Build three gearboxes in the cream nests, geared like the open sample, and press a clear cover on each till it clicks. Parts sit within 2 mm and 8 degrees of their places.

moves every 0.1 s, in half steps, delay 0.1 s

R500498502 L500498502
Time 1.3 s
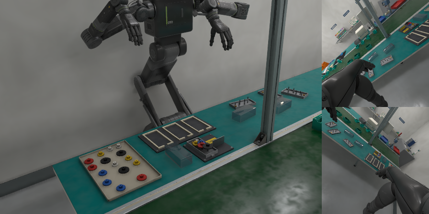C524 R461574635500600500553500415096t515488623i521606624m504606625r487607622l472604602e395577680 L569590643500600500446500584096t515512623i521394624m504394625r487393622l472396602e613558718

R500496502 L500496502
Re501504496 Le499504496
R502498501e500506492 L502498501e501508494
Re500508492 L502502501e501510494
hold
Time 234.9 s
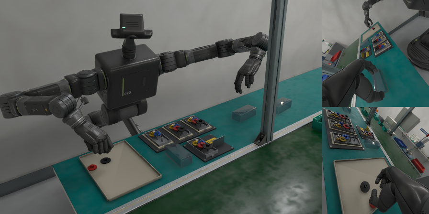C524 R434642479500600500594500467007t518531606i518563608m506543574r490540566l479539560e344605523 L588623574499600500573501568059t515490625i524416625m506416625r490460566l479461560e580597655

R468516479
R485510489498500500500
hold
hold
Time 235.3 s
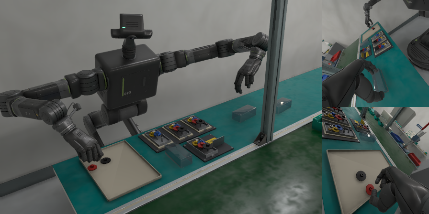C524 R428645474500600500593500463007t518531606i518563608m506543574r490540566l479539560e342605526 L588623574499600500573501568059t515490625i524416625m506416625r490460566l479461560e580597655

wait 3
R500498502
hold
R500498502
hold
hold
R498508500
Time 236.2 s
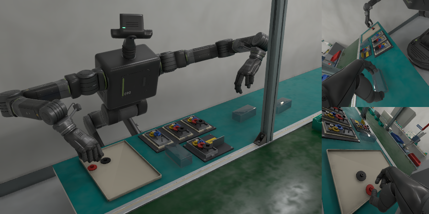C524 R428645474500600500593500463007t518531606i518563608m506543574r490540566l479539560e342605526 L588623574499600500573501568059t515490625i524416625m506416625r490460566l479461560e580597655

R498518500
R498528499
R500530498
R500524500
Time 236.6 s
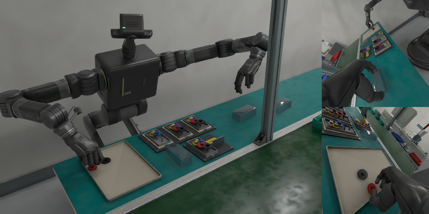C524 R428650474500600500593500463007t518531606i518563608m506543574r490540566l479539560e342605526 L588623574499600500573501568059t515490625i524416625m506416625r490460566l479461560e580597655

R500514502
hold
R498500500
Rt500503500i500497500
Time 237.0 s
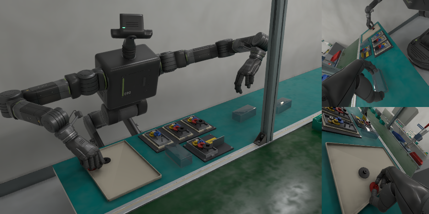C524 R428653474500600500593500463007t518531606i518563608m506543574r490540566l479539560e342606526 L588623574499600500573501568059t515490625i524416625m506416625r490460566l479461560e580597655

Rt500505500i500495500
Ri500495500
Rt500499500i501495500
Rt500497500i501495500
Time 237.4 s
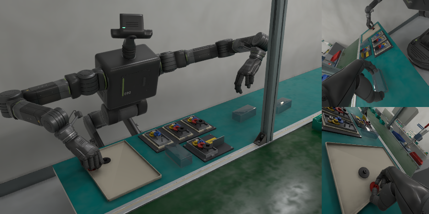C524 R428653474500600500593500463001t518535606i518559608m506543574r490540566l479539560e342606526 L588623574499600500573501568059t515490625i524416625m506416625r490460566l479461560e580597655

Rt500498499i500499499
Rt500503498i500499498m500500499r500500498l500500498
Rt500506498i500498498m501500497r500500497
Rt500504499l501500497
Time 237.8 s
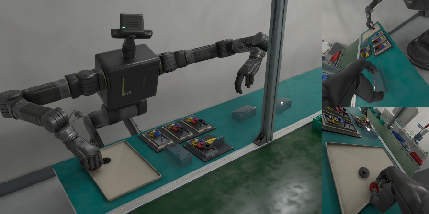C524 R428653474500600500593500463002t518534605i519557607m506544573r490541565l479539559e342606526 L588623574499600500573501568059t515490625i524416625m506416625r490460566l479461560e580597655

R499492502t500503499i500496498m500500497r500500497l501500497
R501484504t501503499i501495498m500500497r500500497
R511472510500494500500m500500497l500500498
R525468519500488500500t501504499m500500497r500500497l500500498
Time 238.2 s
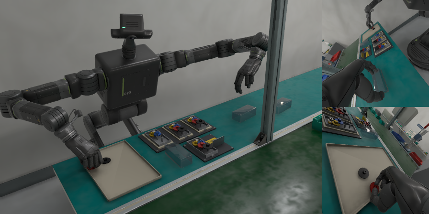C524 R428651474500600500593500463000t518535606i519556607m506544569r490540561l479539556e341605526 L588623574499600500573501568059t515490625i524416625m506416625r490460566l479461560e580597655

R547476532500478500500t500505498m500500497l500500498
R566486543500468500500m500500497r500501497l500501498
R576496551500464500500e540498453
R579498553500464500500i501495498m500500497r499501498l500501498
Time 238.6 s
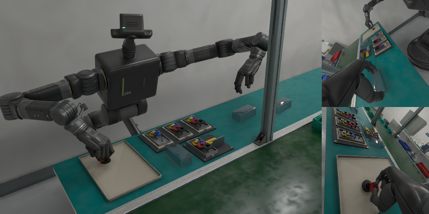C524 R439647481500600500598500480000t518535606i519556607m507544566r491541558l479540553e346606521 L588623574499600500573501568059t515490625i524416625m506416625r490460566l479461560e580597655

R577496553500464500500
R575498554500462500500
R575492554500464500500m500501499r500501499l500501499
R577488553502464500500
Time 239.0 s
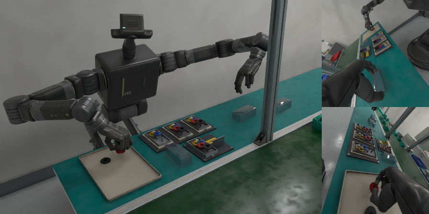C524 R455647492499600500600501507000t517535606i519556608m507544563r490541557l479541552e356606511 L588623574499600500573501568059t515490625i524416625m506416625r490460566l479461560e580597655

R575478552501464498500
R572472550500462498500
R572472550500462498500e583488459
R572478550500464500500
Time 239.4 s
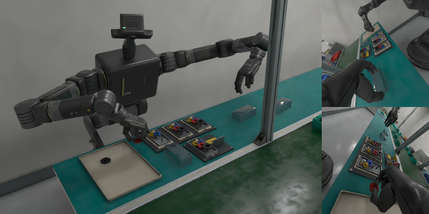C524 R471643503500600500594500534001t517535606i519556608m507545563r490542556l478542551e371606502 L588623574499600500573501568059t515490625i524416625m506416625r490460566l479461560e580597655

R572488548500468500500
R567498545500474500500
R550504535500482498500
R530506521
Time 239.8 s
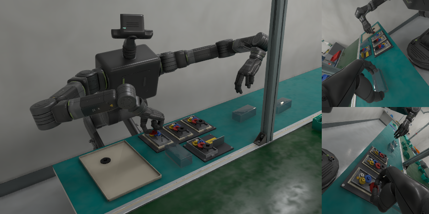C524 R486641513499600500585501553001t517535606i519556608m507545563r490542556l478542551e389605495 L588623574499600500573501568059t515490625i524416625m506416625r490460566l479461560e580597655

R511506510
R501504504502500500500
hold
hold
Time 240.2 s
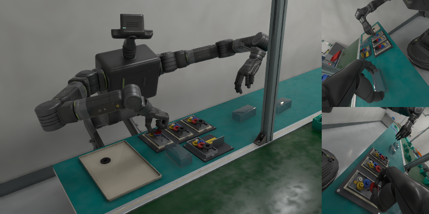C524 R488642515500600500584500555001t517535606i519556608m507545563r490542556l478542551e393606494 L588623574499600500573501568059t515490625i524416625m506416625r490460566l479461560e580597655

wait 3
R496498499
R494498499
hold
hold
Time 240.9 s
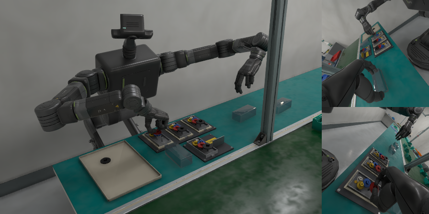C524 R488642515500600500584500555001t517535606i519556608m507545563r490542556l478542551e393606494 L588623574499600500573501568059t515490625i524416625m506416625r490460566l479461560e580597655

hold
R498500500
R498502500
hold
hold
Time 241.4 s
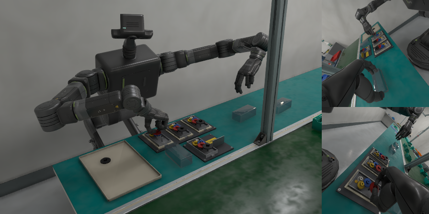C524 R488643515500600501584500555001t517535606i519556608m507545563r490542556l478542551e393606494 L588623574499600500573501568059t515490625i524416625m506416625r490460566l479461560e580597655

hold
R499498502498500500500
R499500504
R499506504
R497510503
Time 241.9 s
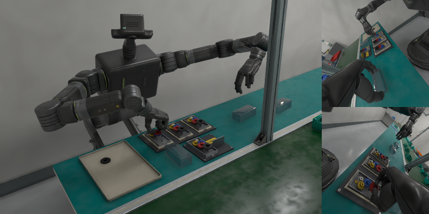C524 R488643515500600500584501555001t517535606i519556608m507545563r490542556l478542551e393606494 L588623574499600500573501568059t515490625i524416625m506416625r490460566l479461560e580597655

R496516501t502505498r500501499
R496518501t501504498i500497498e496504501
Rt500501499i500499499r500501500
Rt499499500i500501500r500499501
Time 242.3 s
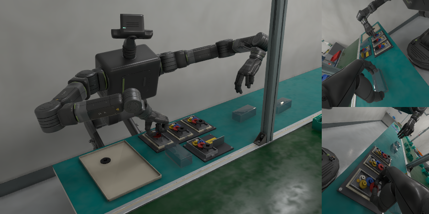C524 R488647515500600500584501555001t518535606i519556608m507545563r490543556l478542551e393607495 L588623574499600500573501568059t515490625i524416625m506416625r490460566l479461560e580597655

Rt499498500i500501500
Rt500497500i500502500
Rt500497500i500502500
Rt500497500i500503500
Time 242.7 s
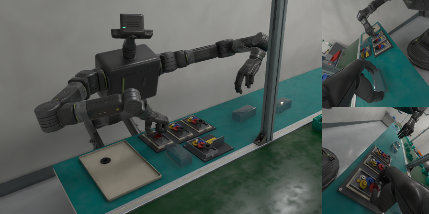C524 R488647516500600500584500555004t517532606i519558608m507545563r490542557l478542551e392607495 L588623574499600500573501568059t515490625i524416625m506416625r490460566l479461560e580597656

Rt500499500i499504500m500499505r500500503l500499501
Rm500499506r500499504l501498505
Rm500500507l500499504
R498496500i500501500m500500506r500499506l500499503
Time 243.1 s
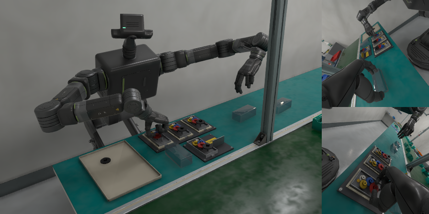C524 R488647516500600500584501555007t517531606i518562608m507544567r490541560l479540554e392607495 L588623574499600500573501568059t515490625i524416625m506416625r490460566l479461560e580597656

Rm500500505l500500502
R496492499m500500502r500500504
R496486499m500500502r500500502l500500502
R491478496
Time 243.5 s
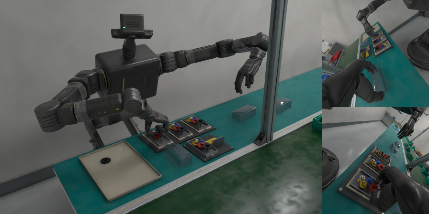C524 R487646515499600500584501555007t517531606i518562608m507544573r490540565l478540556e392607495 L588623574499600500573501568059t515490625i524416625m506416625r490460566l479461560e580597656

R474474486500498498500r500500501l500500502
R452476471
R430486459500496500500l501499502
R416494451500494500500l501500501e433500523
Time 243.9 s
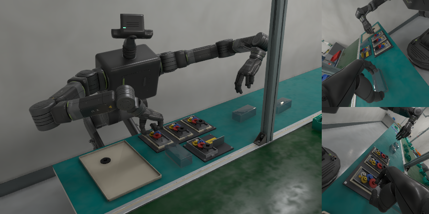C524 R481642511500600499583500556007t517531606i518562608m507544574r490540566l478540558e388606496 L588623574499600500573501568059t515490625i524416625m506416625r490460566l479461560e580597656

R411498448500494500500l501500501
R411498448500496500500
R413500449500496502500
R415498449500494502500
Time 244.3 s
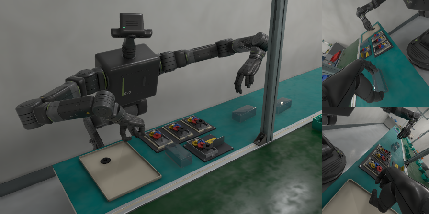C524 R463641500501600500581500559007t517531606i518562608m507544574r490540566l479539559e373606501 L588623574499600500573501568059t515490625i524416625m506416625r490460566l479461560e580597656

R415500449
R418502452500496500500
R428508458
R440514465e475496516
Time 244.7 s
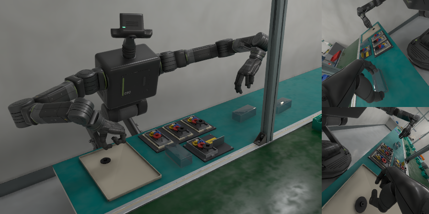C524 R446642489501600500579500561007t517531606i518562608m507544574r490540566l479539559e363607506 L588623574499600500573501568059t515490625i524416625m506416625r490460566l479461560e580597656

R459514477
R476512485
R489506497
R496502499
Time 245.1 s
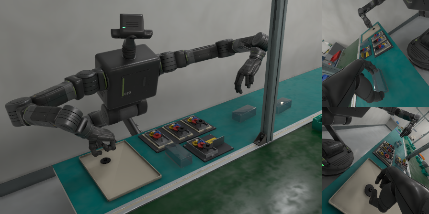C524 R439645484500600500579500562007t517531606i518562608m507544574r490540566l479539559e359607509 L588623574499600500573501568059t515490625i524416625m506416625r490460566l479461560e580597655

hold
R500498502500498500500
hold
hold
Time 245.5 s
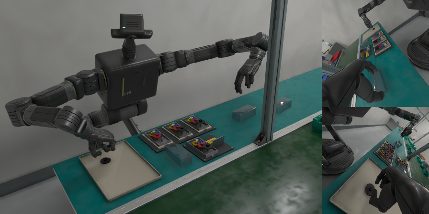C524 R438645484500600500578500562007t517531606i518562608m507544574r490540566l479539559e359607509 L588623574499600500573501568059t515490625i524416625m506416625r490460566l479461560e580597655

hold
hold
hold
R500498502
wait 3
R500508500
R502520500
R502530500
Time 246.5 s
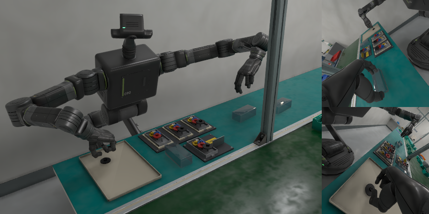C524 R439647484500600500578500562007t517531606i518562608m507544574r490540566l479539559e359607509 L588623574499600500573501568059t515490625i524416625m506416625r490460566l479461560e580597655

R500530498
R500522498
R498514500
hold
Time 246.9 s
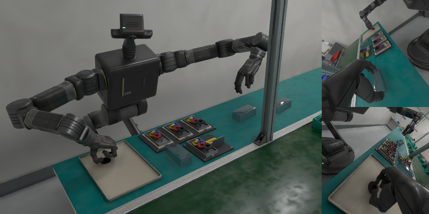C524 R439652484500600500578500562007t517531606i518562608m507544574r490540566l479539559e359609509 L588623574499600500573501568059t515490625i524416625m506416625r490460566l479461560e580597655

R499500502
Rt500502500i500497500
Rt500505500i500495500
hold
Rt500502500i500495500
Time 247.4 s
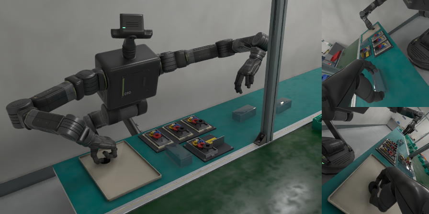C524 R439653484500600500578500562003t517533606i518559608m507544574r490540566l479539559e359609509 L588623574499600500573501568059t515490625i524416625m506416625r490460566l479461560e580597655

Rt500497500i500495500
Rt500499500i500499500
Rt501503498i500499498m500500499r500500498l500500499
Rt501506497i500499498m500500497r500500497l500500497
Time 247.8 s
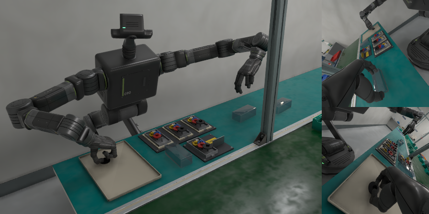C524 R439653484500600500578500562003t517532606i519556608m507544574r490540566l479539559e359609509 L588623574499600500573501568059t515490625i524416625m506416625r490460566l479461560e580597655

Rt501505498
R500492502i501496499m500500497r500500497
R503486503m500500497r500500497l501500498
R515474509t501504499m500500497l501501498
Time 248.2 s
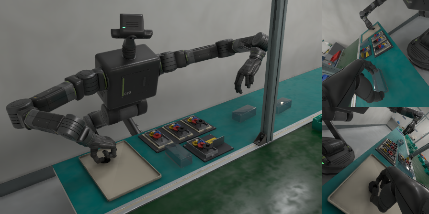C524 R439652484500600500578500562000t518535605i519556607m507544570r490540562l479540557e359609509 L588623574499600500573501568059t515490625i524416625m506416625r490460566l479461560e580597655

R529466516t500505499i500495498m500500497r500500497l501501498
R557474529m500500497l500500498
R580488540m500500497r499500497l500500498e544496471
R592494547
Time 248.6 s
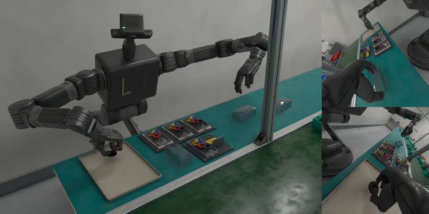C524 R448647488500600500578500562000t517535606i519556608m507544567r491540559l479540554e362609507 L588623574499600500573501568059t515490625i524416625m506416625r490460566l479461560e580597655

R592490547m500500497r500501498l500501498
R590480548500502500500
R590472546
R592470545m500501499r499501499l500501499e575486471
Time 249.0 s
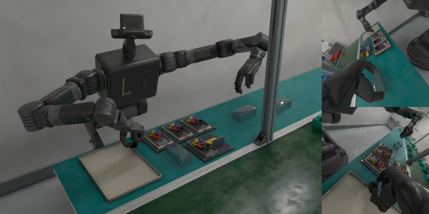C524 R467645498499600500579501562000t517535606i519556608m507544563r491541557l479541552e375608500 L588623574499600500573501568059t515490625i524416625m506416625r490460566l479461560e580597655

R590474546e578482475
R588484546e577486479
R580494542r500502499
R559500531
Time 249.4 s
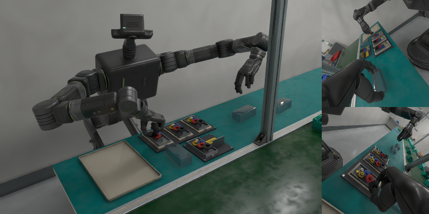C524 R486641508499600500579501562000t517535606i519556608m507545563r490542556l478542551e391605495 L588623574499600500573501568059t515490625i524416625m506416625r490460566l479461560e580597655

R533500519
R512500507
R502500501
R498500500
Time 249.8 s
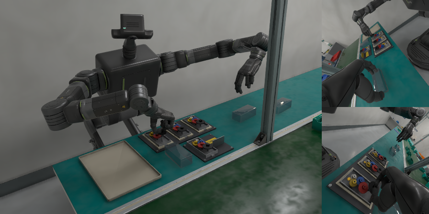C524 R493641511500600500579500562000t517535606i519556608m507545563r490543556l478542551e400605493 L588623574499600500573501568059t515490625i524416625m506416625r490460566l479461560e580597655

hold
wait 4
R496498499
hold
hold
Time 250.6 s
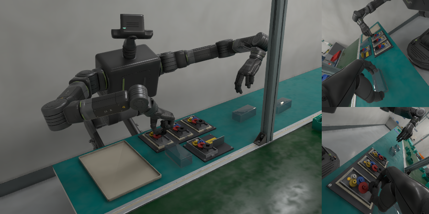C524 R493641511500600500579500562000t517535606i519556608m507545563r490543556l478542551e400605494 L588623574499600500573501568059t515490625i524416625m506416625r490460566l479461560e580597656

hold
R498500500
R498502500
hold
hold
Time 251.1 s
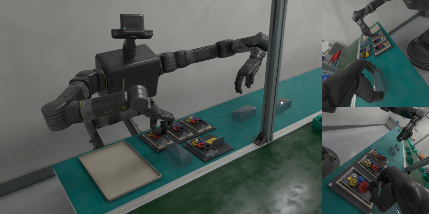C524 R493642511500600500579500562000t517535606i519556608m507545563r490543556l478542551e399605494 L588623574499600500573501568059t515490625i524416625m506416625r490460566l479461560e580597655

hold
R499504502
R499512502500500498500
R496518501
R496518499t501504499i501496498
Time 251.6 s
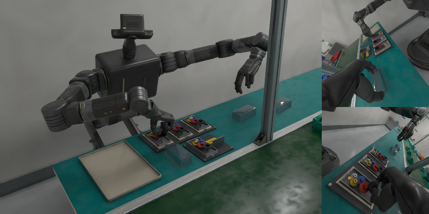C524 R493644511500600500579500562000t517535606i519556608m507545563r490543556l478542551e399606494 L588623574499600500573501568059t515490625i524416625m506416625r490460566l479461560e580597655

Rt500501499i500499499
Rt500499500i500501500
Rt500499500i500502500
Rt500498500i500502500
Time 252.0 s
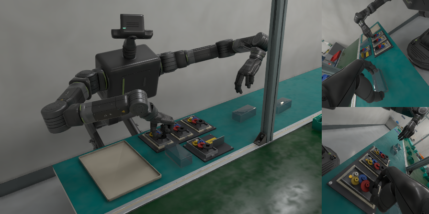C524 R493646511500600500579500562002t517534606i518557608m507545563r490543556l478542551e399608494 L588623574499600500573501568059t515490625i524416625m506416625r490460566l479461560e580597655

Rt500497501i499502500
Rt500496500i499503500
Rt500498500i499504500m500499503r500498502l500499502
Rt501500500m500499507r500499504l501498503
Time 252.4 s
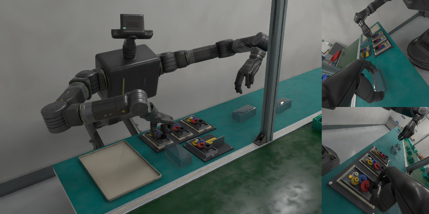C524 R493646511500600500579500562007t517531607i518560608m507545563r490543556l478542551e399607494 L588623574499600500573501568059t515490625i524416625m506416625r490460566l479461560e580597656

Rm500498507r500498507l501498506
Ri500501500m500499507l500499504
Rm499500505r500500504l500500503
Rr500500502l500500502
